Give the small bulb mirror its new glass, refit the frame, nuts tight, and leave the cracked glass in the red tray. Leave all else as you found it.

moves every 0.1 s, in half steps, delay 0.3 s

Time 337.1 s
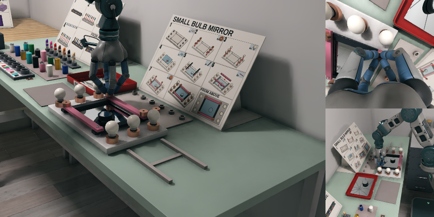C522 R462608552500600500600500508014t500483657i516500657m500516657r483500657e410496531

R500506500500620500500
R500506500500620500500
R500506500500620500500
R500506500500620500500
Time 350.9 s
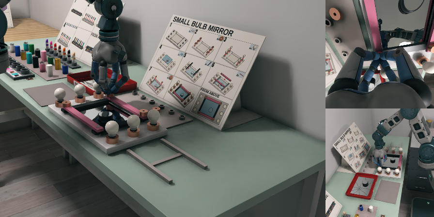C522 R462608552501600500411501546007t500487654i513500654m500513654r488500654e414494529

R498504500500612500500
R498504500500612500500
R498504500500612500500
R498504500500612500500
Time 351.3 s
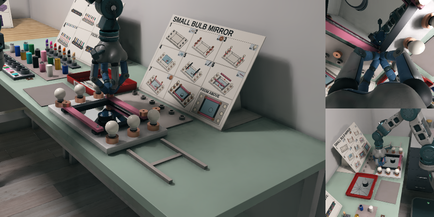C522 R462608552500600500475500597007t500487654i513500654m500513654r488500654e413495530

R500504502500614500500
R500504502500614500500
R500504502500612500500
R500504502500612500500
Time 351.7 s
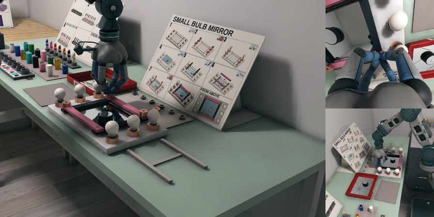C522 R462609552500600500554500584007t500487654i514500654m500513654r487500654e412496531

R500504502500610500500
R500504502500600500500
R500504502500586500500e493508505
R500504502500570500500
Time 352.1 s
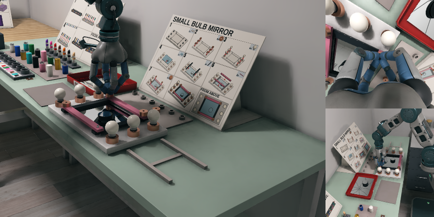C522 R462609552500600500599500517007t500487654i514500654m500513654r487500654e411497531

R500504502500558500500
R500504502500554500500
R500504502500552500500
R500504502500552500500
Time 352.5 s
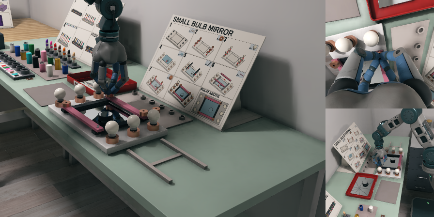C522 R461609552500600500591500459007t500487654i514500654m500513654r487500654e410498532

R502504502500554500500
R502504502500554500500
R502504502500554500500
R502504502500554500500
